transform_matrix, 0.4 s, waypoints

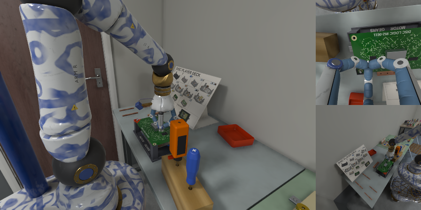R 365 69 109, 1 1 -100, 72 69 2, 3, tips 0 -9 132, 8 5 132, -9 5 132. Base. Camera 38 -328 437, 56 73 -40, 79 -61 0
matrix: -0.689 0.725 0.013 0.365 0.725 0.689 0.009 0.069 -0.003 0.016 -1.000 0.109; gripper: 0.003; thumb: 0.000 -0.009 0.132; index: 0.008 0.005 0.132; middle: -0.009 0.005 0.132
base: 0.000 0.000 0.000

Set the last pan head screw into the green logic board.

matrix: -0.661 0.751 0.004 0.312 0.751 0.661 0.004 0.049 0.000 0.006 -1.000 0.091; gripper: 0.000; thumb: 0.000 -0.006 0.131; index: 0.005 0.003 0.130; middle: -0.006 0.003 0.130
base: 0.000 -0.001 0.000
